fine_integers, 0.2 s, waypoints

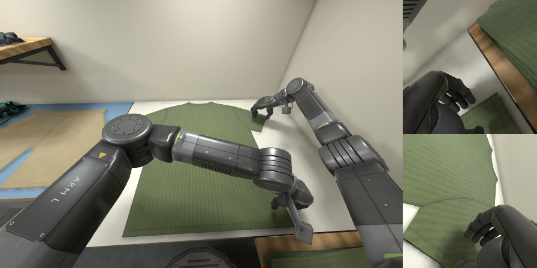R 719 -355 36, 20 -17 -97, 54 84 -4, 36, tips 15 21 125, 21 72 125, 4 72 125, -12 73 122, -28 75 109. L 283 -263 36, 0 0 -100, -1 100 0, 36, tips 15 -22 124, 21 -72 125, 4 -72 125, -12 -73 122, -27 -75 109. Base. Head -3 35. Camera 161 -7 472, 71 -4 -70, -5 -100 1
71940,-35464,3592,8075,27808,-1589,3575,1522,2132,12451,2091,7192,12532,414,7224,12507,-1237,7297,12168,-2762,7519,10926,28264,-26286,3612,-151,31389,37,3584,1474,-2162,12420,2097,-7244,12517,409,-7247,12537,-1240,-7318,12164,-2749,-7532,10932,0,0,0,-516,6184

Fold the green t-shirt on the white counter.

72000,-35548,3421,8085,27760,-1426,3584,1479,2089,12370,2087,7183,12521,413,7201,12498,-1240,7287,12170,-2755,7503,10926,28262,-26372,3399,-152,31388,36,3609,1475,-2129,12424,2092,-7273,12567,411,-7267,12543,-1243,-7308,12165,-2746,-7515,10932,2,3,-1,-514,6196
